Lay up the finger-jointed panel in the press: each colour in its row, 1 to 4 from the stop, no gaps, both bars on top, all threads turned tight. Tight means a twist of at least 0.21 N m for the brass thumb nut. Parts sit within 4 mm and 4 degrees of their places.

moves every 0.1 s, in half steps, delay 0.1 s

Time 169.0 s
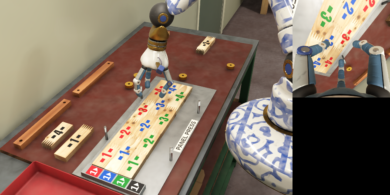C536 R495656478484598488408490538067t500458647i536521646m464521647e574552491

R388502423507504490500e383536454
R388502423507504490500e386544446
R386502422506506492500e389554438
R387502424508506493500e393562426
R387502424508506493500e397574414
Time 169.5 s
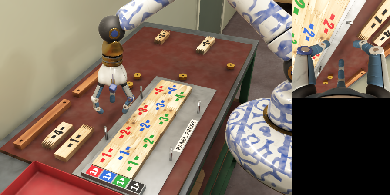C536 R465657458493600494409496542067t500458647i536521646m464521647e543564478

R390504427508504493500
R401504435506504495500
R417502447505504496500
R454502468504502498500
R484502488
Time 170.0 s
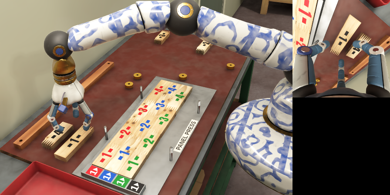C536 R440657442499600499411500545067t500458647i536521646m464521647e519586452

hold
hold
hold
hold
R500500503
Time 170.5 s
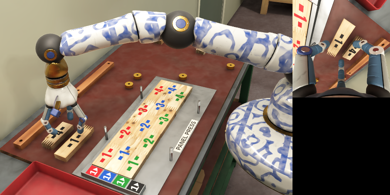C536 R437657439500600500411500546067t500458647i536521646m464521647e517589448

hold
R499500502
hold
hold
hold
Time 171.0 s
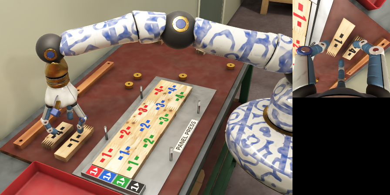C536 R436657439500600500411500545067t500458647i536521646m464521647e517589448

R502528501
R502554501
R502560501
R500546500
R500536500
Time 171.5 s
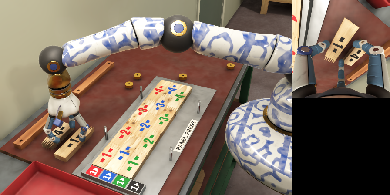C536 R437667440500600500411500546067t500458647i536521646m464521647e516592449

R500530500
R500520500
hold
hold
hold
hold
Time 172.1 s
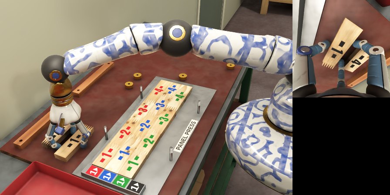C536 R436673440500600500411500545067t500458647i536521646m464521647e516595449

Rt500503500i498499500m503498500
Rt500505500i496498500m504497500
Rt500505500m504497500
Rt500505500i496497500m505497500
Rt500502500i496497500
Rt500500499i496497500m500500499
Rt500505498i497498499m504497498
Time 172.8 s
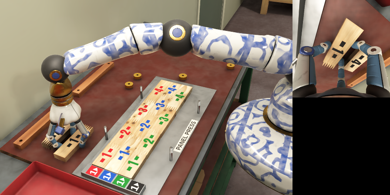C536 R436672440500600500411500545057t500463647i531518647m469518647e516595449

Rt500508498i495497498m507495498
R500494500i494496498
R500470500t500506499
R501442498
R503422500i496496499
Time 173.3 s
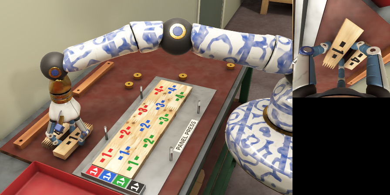C536 R436669439500600501411500545054t500464646i529518646m471518646e516594449

R502420501
R500448500
R500480500
hold
hold
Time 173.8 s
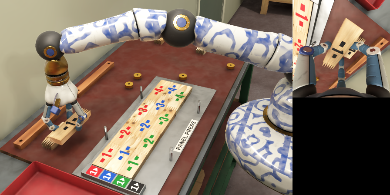C536 R437656439500600500411500545054t500464646i529518646m471518646e517588448

R536498502e525456548
R576500501
R608496502
R623498501i498496499
R633500501
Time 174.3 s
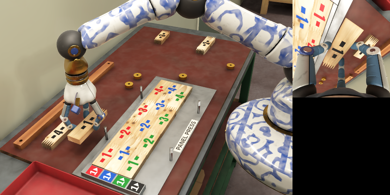C536 R453656440499600501411499546053t500464646i529518646m471518646e526574460

R638498502e584418542
R636498501498498496500
R635500502
R635500502
R635498502i497496499m503495498e584436500
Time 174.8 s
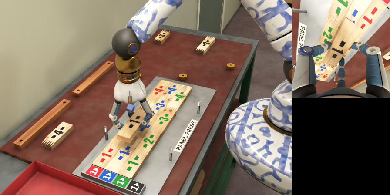C536 R487656440500600500411499545054t500463647i529517646m472518646e548552469

R625498502e579446494
R610500502e571454488
R574502500e548472488
R533500499
hold
